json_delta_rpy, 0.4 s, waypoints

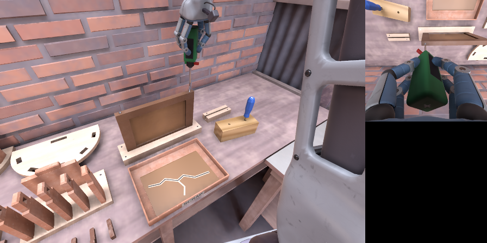R 859 24 401, 20 7 -98, -34 94 0, 22, tips 19 -19 146, 18 20 146, -18 17 146, -18 -17 145. Base. Head -12 41. Camera 289 173 581, 74 -16 -66, -21 -98 0

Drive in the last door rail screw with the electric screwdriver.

{"arm": {"position": {"x": 1.0, "y": -0.2, "z": -7.9}, "grip": 0.06, "thumb": {"thumb_x": -1.3, "thumb_y": 26.3, "thumb_z": -13.0}, "index": {"index_x": 2.0, "index_y": -40.0, "index_z": -26.0}, "middle": {"middle_x": 2.0, "middle_y": -36.0, "middle_z": -20.0}, "ring": {"ring_x": 2.0, "ring_y": 33.3, "ring_z": -17.3}}, "head": {"pan": 0.2, "tilt": 0.0}}
